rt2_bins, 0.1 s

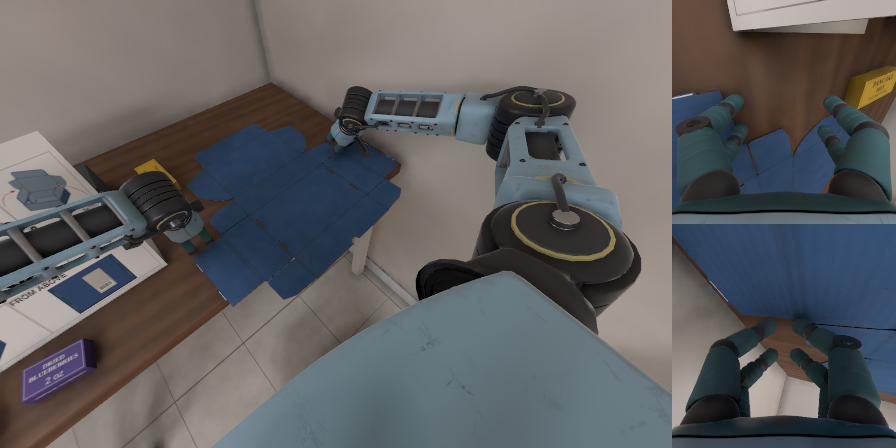R 592 -460 810, 53 -28 -80, 10 96 -27, 14, tips 19 -15 131, 19 16 132, -19 14 131, -19 -14 131. L 562 14 819, 50 2 -86, 86 5 50, 81, tips 19 48 131, 19 -49 131, -19 -50 131, -19 48 131. Base. Head -39 55. Camera 108 -46 1292, 44 -36 -82, -63 -78 0

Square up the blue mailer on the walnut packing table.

0 121 130 128 128 128 127 205 128 128 128 128 128 128 128 128 128 128 128 128 128 128 128 128 128 128 57 128 128 128 128 128 128 128 129 128 128 128 128 128 128 128 128 128
